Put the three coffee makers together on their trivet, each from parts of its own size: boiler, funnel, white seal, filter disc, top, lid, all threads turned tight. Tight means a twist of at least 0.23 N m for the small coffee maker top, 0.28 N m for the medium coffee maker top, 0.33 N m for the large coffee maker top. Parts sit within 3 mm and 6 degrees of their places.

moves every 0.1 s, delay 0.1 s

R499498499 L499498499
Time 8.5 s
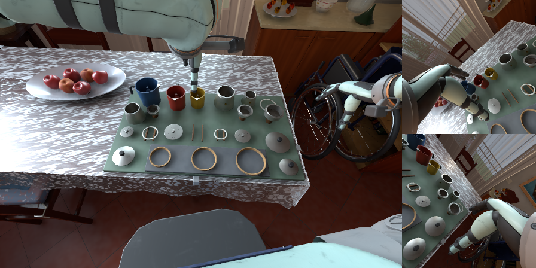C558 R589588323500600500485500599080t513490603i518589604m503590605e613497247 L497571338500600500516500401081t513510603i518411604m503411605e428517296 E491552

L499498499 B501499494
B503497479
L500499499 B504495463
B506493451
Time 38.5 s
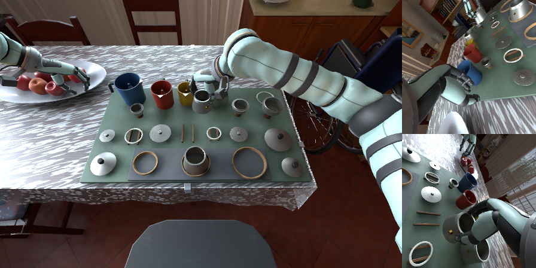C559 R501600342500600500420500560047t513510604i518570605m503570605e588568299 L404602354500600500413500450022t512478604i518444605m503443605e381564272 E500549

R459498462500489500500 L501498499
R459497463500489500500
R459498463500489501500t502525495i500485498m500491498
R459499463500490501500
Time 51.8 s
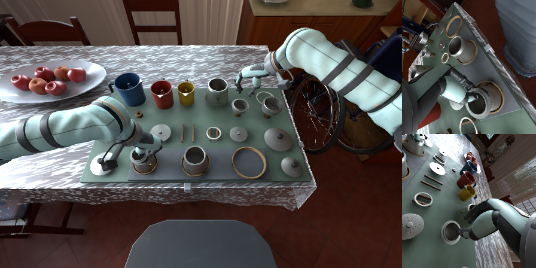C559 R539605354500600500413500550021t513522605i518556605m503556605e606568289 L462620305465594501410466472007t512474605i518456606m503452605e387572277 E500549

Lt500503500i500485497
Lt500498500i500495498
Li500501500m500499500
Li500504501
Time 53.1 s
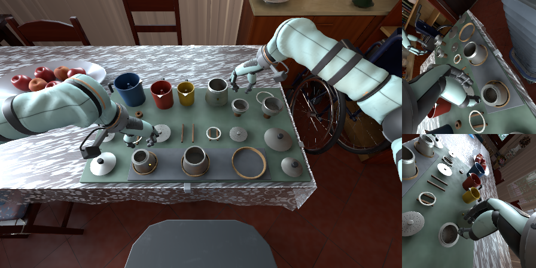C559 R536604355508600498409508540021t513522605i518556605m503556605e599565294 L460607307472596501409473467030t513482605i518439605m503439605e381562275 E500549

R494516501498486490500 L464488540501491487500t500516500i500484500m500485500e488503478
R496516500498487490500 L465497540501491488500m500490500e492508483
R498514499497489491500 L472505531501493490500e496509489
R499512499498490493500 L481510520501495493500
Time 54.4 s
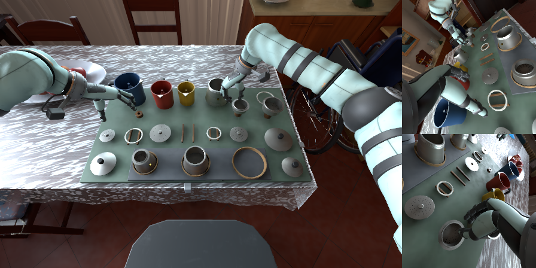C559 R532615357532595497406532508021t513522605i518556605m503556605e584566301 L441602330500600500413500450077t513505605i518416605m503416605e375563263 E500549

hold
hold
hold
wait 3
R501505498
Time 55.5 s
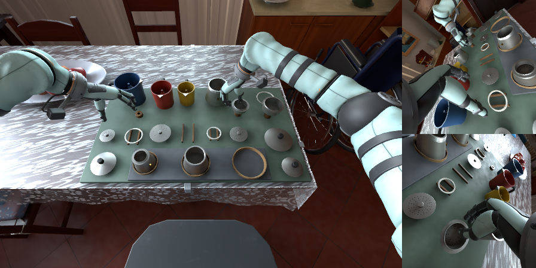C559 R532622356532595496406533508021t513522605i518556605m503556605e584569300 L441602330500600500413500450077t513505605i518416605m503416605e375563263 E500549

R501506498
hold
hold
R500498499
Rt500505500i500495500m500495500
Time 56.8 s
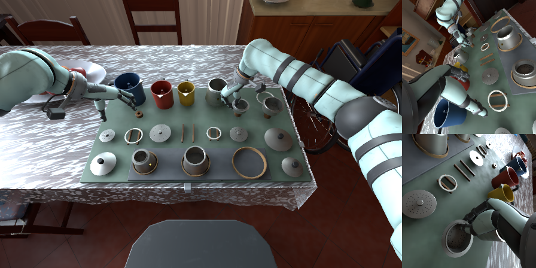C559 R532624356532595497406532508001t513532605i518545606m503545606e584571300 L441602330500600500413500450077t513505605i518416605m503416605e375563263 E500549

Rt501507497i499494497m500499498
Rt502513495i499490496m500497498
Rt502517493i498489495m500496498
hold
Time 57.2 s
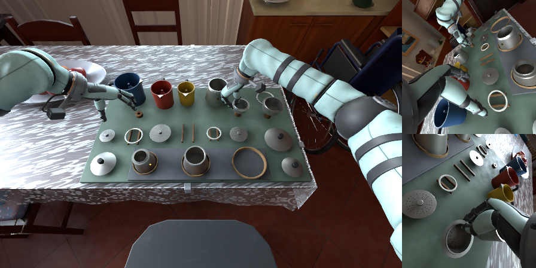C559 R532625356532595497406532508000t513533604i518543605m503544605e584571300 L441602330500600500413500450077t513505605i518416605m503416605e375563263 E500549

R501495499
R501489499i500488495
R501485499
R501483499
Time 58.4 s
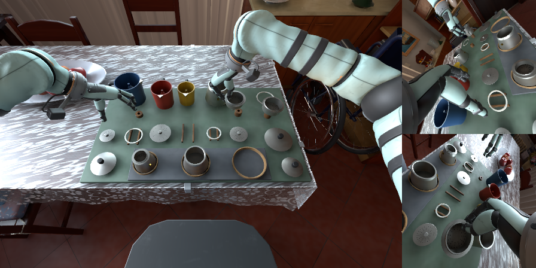C559 R520601342532594492409533525000t512534604i515543605m503543604e588558301 L441602330500600500413500450077t513505605i518416605m503416605e375563263 E500549

R466499458499509501500
R466499458499508500500
R466499458499508501500
R467499459499509501500m500498500e478499506
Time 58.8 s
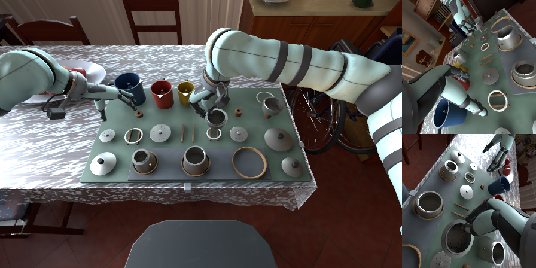C559 R504601324531594488413533536000t512534604i515543605m503543604e584556303 L441602330500600500413500450077t513505605i518416605m503416605e375563263 E500549

R471502462500509500500
R476508469500508500500
R484509479499505501500
R494506490 L501498499
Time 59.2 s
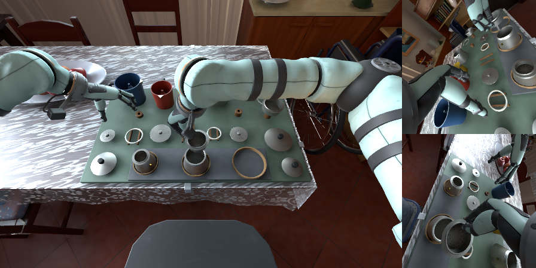C559 R492604309529594484418533547000t512534604i515543605m503543605e574555306 L442602330500600500413500450077t513505605i518416605m503416605e376564264 E500549

R500503497
hold
hold
hold
hold
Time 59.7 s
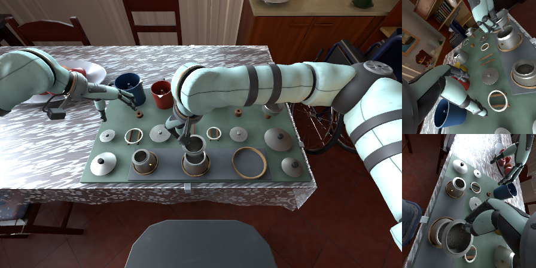C559 R491605308528595483418533547000t512534604i515543605m503543605e572556306 L441602330500600500413500450077t513505605i518416605m503416605e376563263 E500549

hold
hold
R502505499501500500500
R502513498502500501500
R502518497502500502500
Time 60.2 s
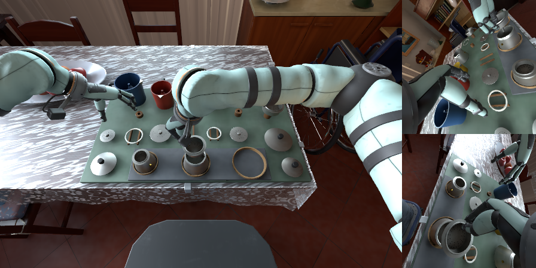C559 R491607308528595484418532547000t512534604i515543605m503543605e573557306 L441602330500600500413500450077t513505605i518416605m503416605e376563263 E500549

R502519497502500502500
R501515498
R501510498
R501506499
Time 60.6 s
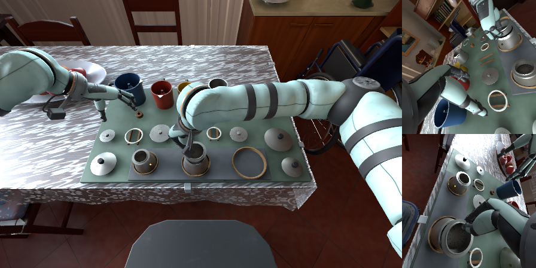C559 R492615307526596486417529548000t512534604i515543605m503543605e574563305 L441602330500600500413500450077t513505605i518416605m503416605e376563263 E500549

R501503499t502511496i501489496m500499500
Rt501504499i501497499
Rt500499500i500501500m500501500
Rt500499500i499502500
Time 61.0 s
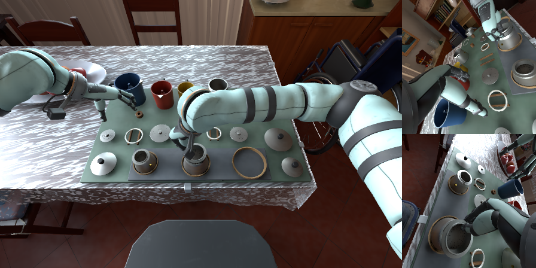C559 R492617307526596486417529548000t512532604i517543606m503543605e574565304 L441602330500600500413500450077t513505605i518416605m503416605e376563263 E500549

Rt500499500i499503500m500503500
Rt500499500i499503500m500503500
Rt500495499i499509500m500507500
Rt501490499i500515500m500510500
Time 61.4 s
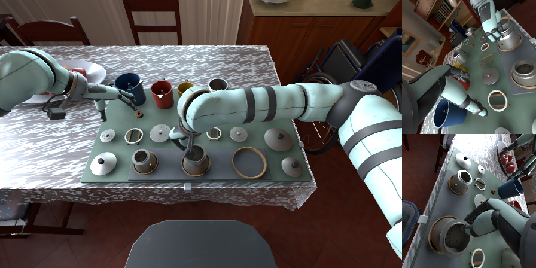C559 R492617307526596486417529548003t511530605i515545605m503546605e574565304 L441602330500600500413500450077t513505605i518416605m503416605e376564263 E500549

Rt501489499i502513499
Rt501495500i502505500
Rt501500500i502499500
Rt500502501
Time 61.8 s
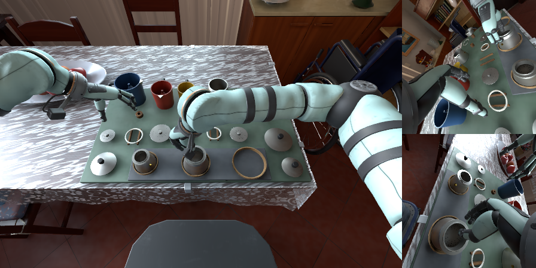C559 R492617307526596486417529548023t512521604i517558605m503555605e574565304 L441602330500600500413500450077t513505605i518416605m503416605e376563263 E500549

Rm501500500
hold
Rt500501500
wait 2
R501488499 L501507498
R503476500501500501500t500503500i500499500m500498500 L501518498
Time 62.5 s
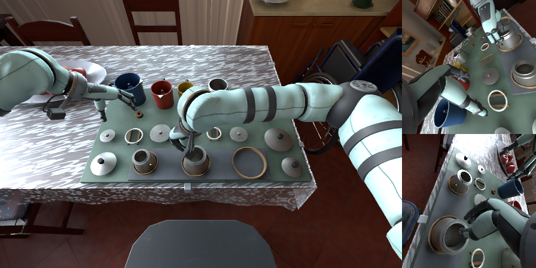C559 R492617307526596486417529548020t513523604i518556605m504556605e574565304 L441602330500600500413500450077t513505605i518416605m503416605e376563263 E500549

R513468503502500503500t500503499m500499500 L501531499
R526466507502500504500t501513497i500493499m500496499 L501540499501499499500
R539476511502500504500t500501500i500499500m499500500e542493489 L502539498
R547488513502500504500t501508498i500495499m500497499e549503481 L501533498
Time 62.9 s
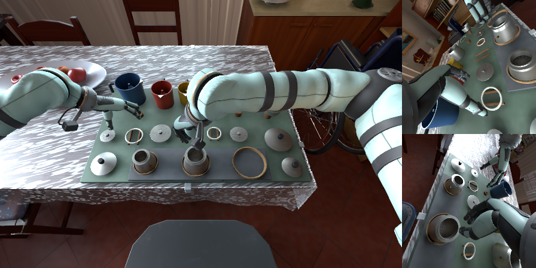C559 R497605309522597489416525548014t513527604i518554605m504554605e582557304 L442615330501600500413501450077t513505605i518416605m503416605e377571262 E500549

R550495514502500504500t500495502i500501501m500500501 L501520499500500500500
R550498515502500504500t500496501i500501501 L501508499
R550500515502500504500
R550499515502500504500
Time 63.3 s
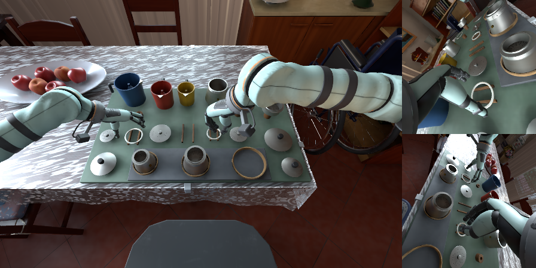C559 R517602316515598492415517549011t513528604i518552605m504553605e603558294 L441626330501600500414501450077t513505605i518416605m503416605e378577260 E500549

R550499515502500504500
R550499514502500504500
R550499515502500504500
R549499515503500504500
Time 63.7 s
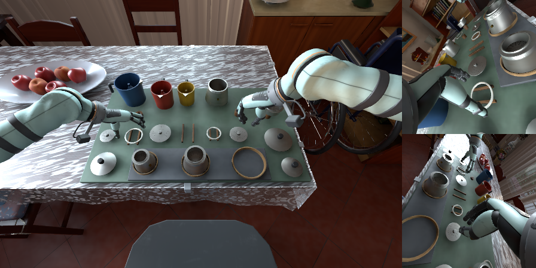C559 R536602322509599495414511549014t513526604i518553605m504553606e620557278 L441626330501600500414501450077t513505605i518416605m503416605e378577260 E500549

R549499515503500504500
R546500514502500504500
R536505510502500503500
R523509506
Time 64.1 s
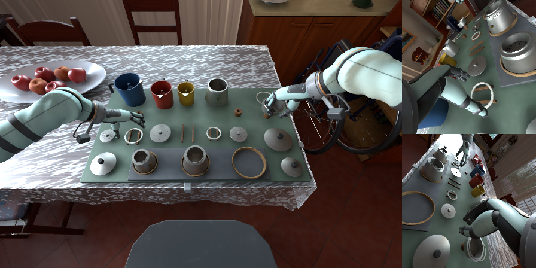C559 R558602329502600498413503550014t513526604i518553605m504553606e628554265 L441626330501600500414501450077t513505605i518416605m503416605e378577260 E500549

R511506503501501500500
hold
R499499499500500500500
hold
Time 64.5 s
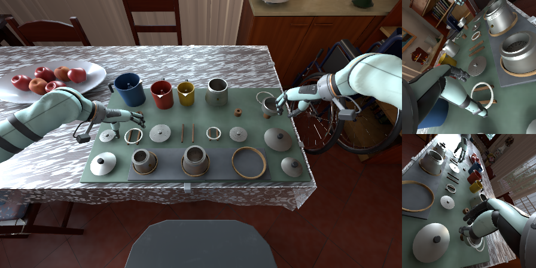C559 R566605332500600500414500550014t513526604i518553605m504553606e629555262 L441626330501600500414501450077t513505605i518416605m503416605e378577260 E500549

hold
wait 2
L499499499
hold
R499499499
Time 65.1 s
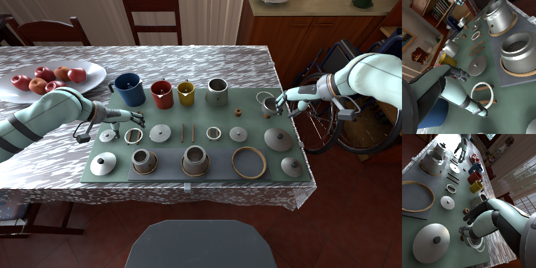C559 R566605332500600500414500550014t513526604i518553605m504553606e629555263 L441626330501600500414501450077t513505605i518416605m503416605e378577260 E500549

hold
hold
hold
R500498498
hold
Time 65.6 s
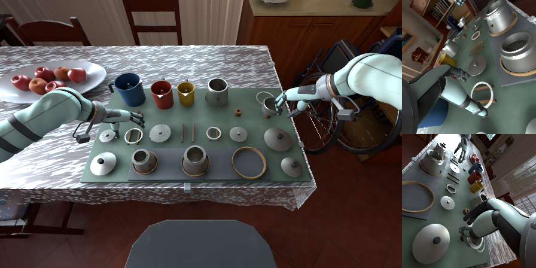C559 R566605332500600500413500550014t513526604i518553605m504553606e629556263 L441626330501600500414501450077t513505605i518416605m503416605e378577260 E500549

hold
hold
L500504499t500499500i500501500
L500511499t500495501i500504501m500502500
L500515500t500499500i500501500m501500500
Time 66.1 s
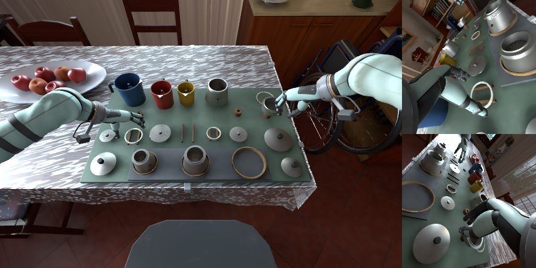C559 R566605332500600500414500550014t513526604i518553605m504553606e629555263 L441626330501600500414501450077t513505605i518416605m503416605e378578260 E500549

L499516500t500496501i500503501m500502500
L500511499t500501499i500500499m500501500
L500505498t500499500i500501500
L500502499t500494501i500503501m500503500
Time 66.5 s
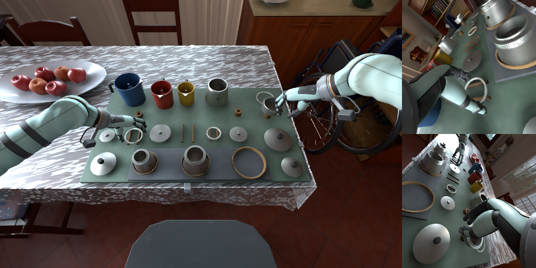C559 R566605332500600500414500550014t513526604i518553605m504553606e629555263 L441633330501600500414501450071t513502605i518419606m503418605e380581260 E500549

L500500499t500502500i500499500m500500499
Lt500503499m500499500
L500498499t500503499m500503500
Lt500495499i500505499m500506500
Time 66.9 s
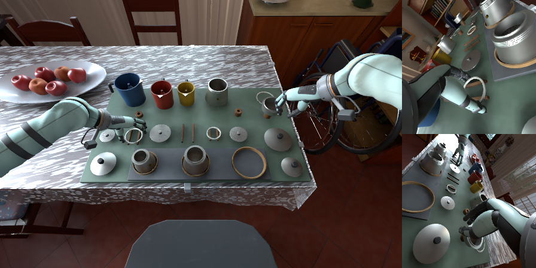C559 R566605332500600500414500550014t513526604i518553605m504553606e629555263 L441634330501600500414501450070t513502605i518419606m503418605e380582260 E500549

Lt500491499i500509499m500505500
Lt500497500i500503500m500505500
Li500501500m500501500
Lt500496501i500503501m500502500
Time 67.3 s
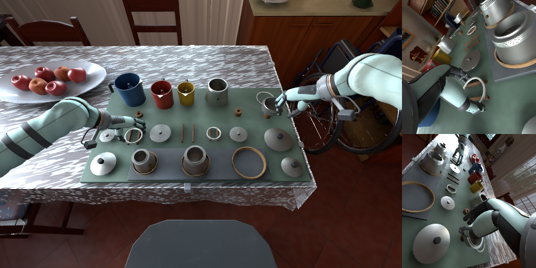C559 R566605332500600500414500550014t513526604i518553605m504553606e629555263 L441634330501600500414501450061t513498604i518424605m504424605e380582260 E500549

Lt500489500i500507500m500502500
Lt501486500i500508500m500503500
Lt501488500m500504500
Lt501488500i499509500m500505500
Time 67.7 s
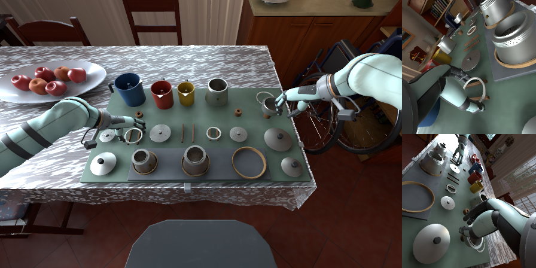C559 R566605332500600500414500550014t513526604i518553605m504553606e629555263 L441634330501600500414501450059t513496605i518425605m503424605e380582260 E500549

hold
hold
L500492499500501500500t500488500
L501484499500502500500
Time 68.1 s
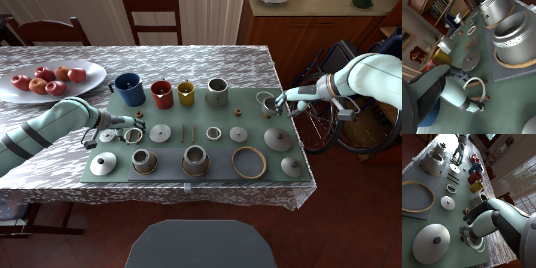C559 R566605332500600500414500550014t513526604i518553605m504553606e629555263 L441634330501600500414501450059t513496605i518425605m503425605e380582260 E500549

L504472497500505500500
L509462494500509500500
L520461490500511499500
L531465486500512499500
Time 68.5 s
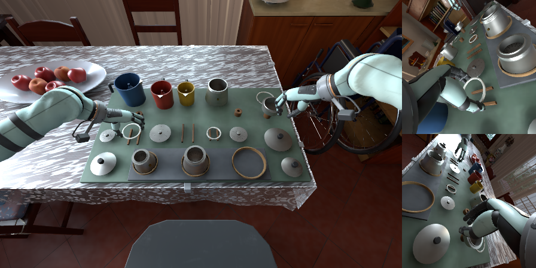C559 R566605332500600500414500550014t513526604i518553605m504553606e629555263 L443623329501600501410501457059t513496605i518425605m503425605e378576262 E500549

L538474482500513500500
L543483479500512500500
L546490478499512499500
L546495478499513499500e522514523
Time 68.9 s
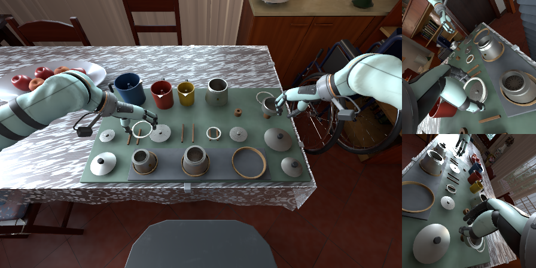C559 R566605332500600500414500550014t513526604i518553605m504553606e629555263 L459612322501600501403501474059t513496605i517425605m503425605e381573269 E500549

L546498478500513500500
L546498478500512500500
L546498478500512499500
L545499478500512499500
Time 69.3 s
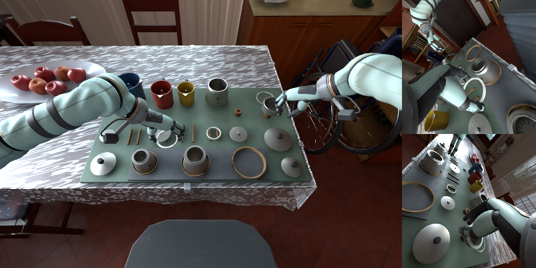C559 R566605331500600500414500550014t513526604i518553605m504553606e629555263 L479611312501600500400501493059t513496605i517425605m503425605e392578280 E500549

L538504481500511499500
L528509486500509499500
L514508492
L503504497
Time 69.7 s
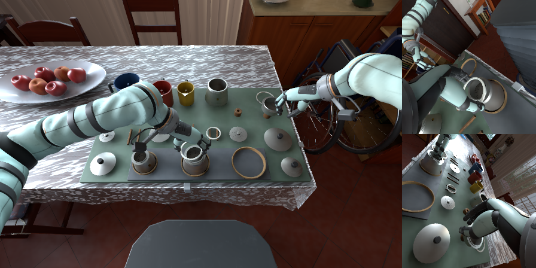C559 R566605331500600500414500550014t513526604i518553605m504553606e629555262 L496614305501600500400501509059t513496605i517425605m503425605e404583288 E500549

L499501498
hold
hold
hold
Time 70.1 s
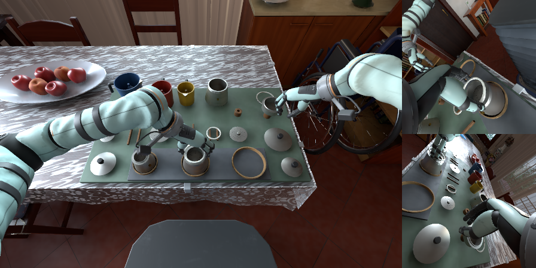C559 R566605331500600500414500550014t513526604i518553605m504553606e629555262 L497615304502600500401502510059t513496605i517425605m503425605e405584288 E500549

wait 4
Lt499488499i500508500
L499499499
hold
hold
hold
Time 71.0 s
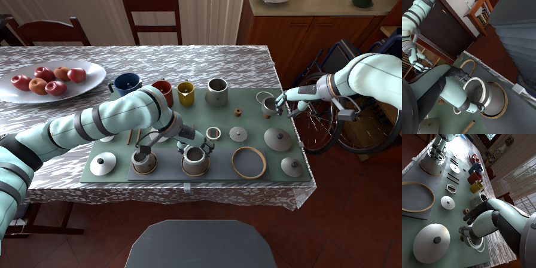C559 R566605331500600500414500550014t513526604i518553605m504553606e629555262 L497615304502600500401502510059t512496604i518425605m503425605e405584287 E500549

L499503499502501501500
L500507498503501501500
L500505498502500500500
L499502499t501491500i500506500m500503499
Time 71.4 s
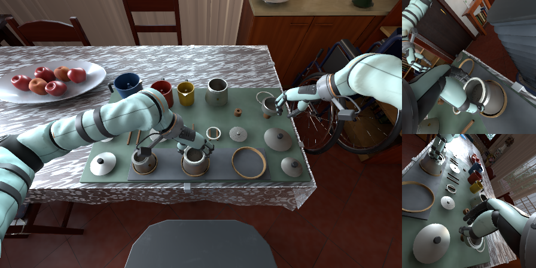C559 R566605331500600500414500550014t513526604i518553605m504553606e629555262 L497616304501600501401501511059t512496604i518425605m503425605e405585287 E500549

L499500499t500497500i500502500m500501500
Lt500501500i500499500m500499500
Lt500501500i500499500m500499500
Lt500502500i500498500m500498500
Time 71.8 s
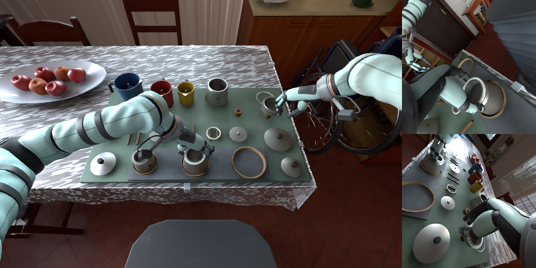C559 R566605331500600500414500550014t513526604i518553605m504553606e629555263 L497618304501600502401501510060t512498604i518425605m503424605e405585287 E500549

L499499499t500502500i500497500m500497500
Lt500505500i500495500m500495500
Lt501503500i500497500m500497500
hold
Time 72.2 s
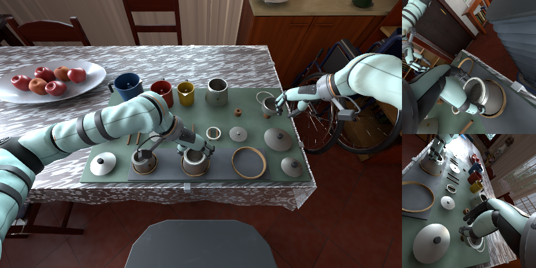C559 R566605331500600500414500550014t513526604i518553605m504553606e629555263 L497618304501600502401501510065t512500604i518422605m503422605e405586286 E500549

hold
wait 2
L501489501500499500500e502498503
L503481505500497500500t500498500
L510485519499492500500t500493501i499503500m500502500
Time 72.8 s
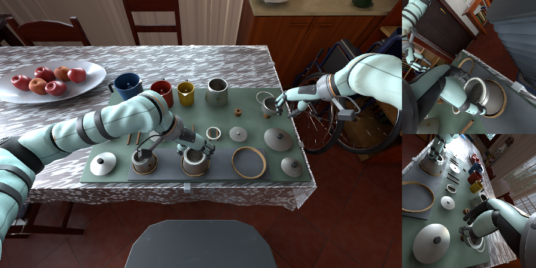C559 R566605331500600500414500550014t513526604i518553605m504553606e629555263 L497616304501600502400501510070t513502604i518420605m503420605e405585287 E500549

L518492533499488500500t500498500i500502500
L522496539500486499500i500501500
L523501541500486499500t500502500
L522509539500486499500
